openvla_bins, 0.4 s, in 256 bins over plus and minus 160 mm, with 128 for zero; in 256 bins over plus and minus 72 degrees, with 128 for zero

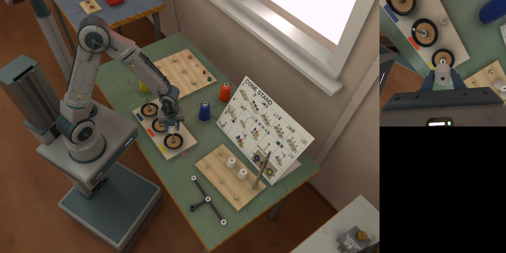R -80 7 1326, 0 57 82, 99 -9 6, 40. Base. Camera 1236, 0 -58 -82

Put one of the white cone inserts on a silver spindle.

128 147 155 128 128 128 69 128 128 128
